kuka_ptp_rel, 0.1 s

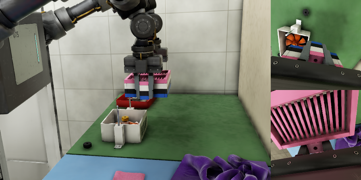R joints 120 2 -115 98 -63 26 -74, 497 -35 179, 0 0 -100, 98 -19 0, 28. L joints 117 17 -114 100 -70 23 71, 529 142 179, 1 0 -100, 98 -18 1, 28. Torso joints 655. Base. Camera 501 -851 419, -4 96 -27, 100 3 -5

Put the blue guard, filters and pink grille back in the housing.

R: PTP_REL {A1 0.24, A2 -0.08, A3 1.54, A4 3.83, A5 0.31, A6 -1.15, A7 4.09}
R: GRIP(0.0)
L: PTP_REL {A1 0.22, A2 1.63, A3 1.31, A4 5.23, A5 -0.08, A6 -1.10, A7 3.72}
L: GRIP(0.1)
